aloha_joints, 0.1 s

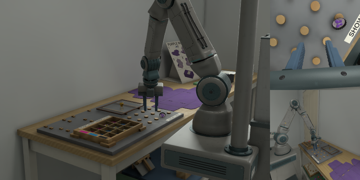R joints -8 23 -33 135 15 19 30, 400 -167 873, 7 -17 -98, -91 -41 1, 39. Torso joints 497. Base. Camera -314 1274 1374, 47 -85 -25, -87 -48 0
[-0.139, 0.402, -0.581, 2.352, 0.257, 0.324, 0.522, 0.36, 0.497, 0.000, 0.000, 0.000]

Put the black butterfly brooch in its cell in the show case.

[-0.086, 0.392, -0.628, 2.397, 0.238, 0.251, 0.501, 0.36, 0.497, 0.000, 0.000, 0.000]
